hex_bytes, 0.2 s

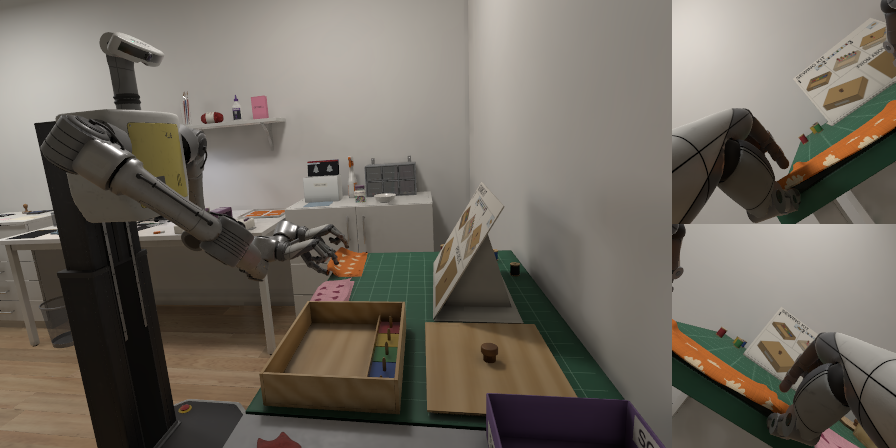R -51 404 1260, 69 71 -14, 69 -71 -14, 16, tips 15 28 134, 16 74 135, 7 47 80, -11 43 71. L -10 404 1454, 70 70 -14, -69 71 14, 15, tips 15 -28 134, 17 -72 135, 6 -47 80, -11 -43 71. Base. Camera 430, -2 21 98, 100 8 0

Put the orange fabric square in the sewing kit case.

7FA8157FB800800800E7A80C8327FE8017D77FC8008008008008008007F67EE7F4800800800EEE8058078098047FC80880580480F8007F77FA800800800
